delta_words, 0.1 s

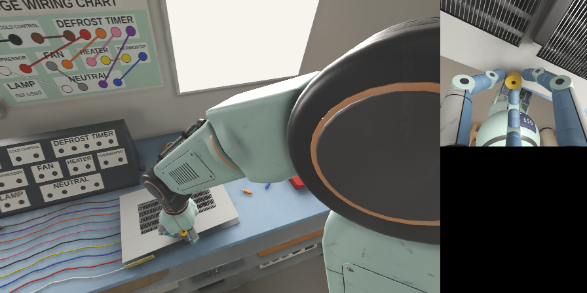R -104 559 237, -1 100 0, 95 1 30, 30, tips 0 -24 147, 20 11 147, -20 12 146. Base. Camera 633, 0 69 72, 100 0 0

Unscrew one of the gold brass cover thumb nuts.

R right 0 cw 28 open 1t500501500i501500500m500500500 B500500500
